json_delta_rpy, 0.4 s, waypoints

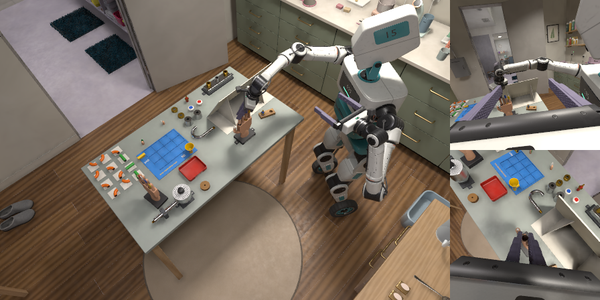R 689 -82 225, 40 -9 -91, -22 -98 0, 17. L 326 146 472, 38 -92 -11, -92 -38 -2, 128. Base. Camera 871 992 1526, -4 -56 -83, -98 18 -7

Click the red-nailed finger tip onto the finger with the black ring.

{"right": {"position": {"x": 0.0, "y": 0.1, "z": 0.0}, "grip": 0.24}, "left": {"position": {"x": -0.2, "y": 0.1, "z": -0.4}}}
